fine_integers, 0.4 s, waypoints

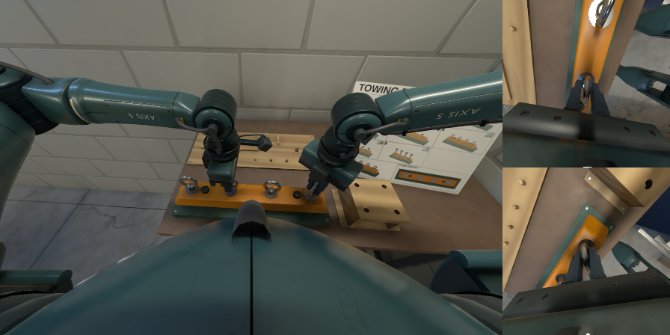R 328 -163 973, 0 0 -100, -72 -70 0, 13. L 341 57 971, 0 0 -100, -100 9 0, 18. Base. Head 0 52. Camera 104 0 1342, 62 0 -79, 0 -100 0
32804,-16286,97278,28916,-12218,-31,1331,34067,5653,97137,21224,-23133,-61,1782,0,0,0,11,9068

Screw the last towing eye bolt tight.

32731,-16257,97255,31380,417,-12,5780,34071,5657,97168,28740,-12611,-24,5832,15,1,0,31,9066
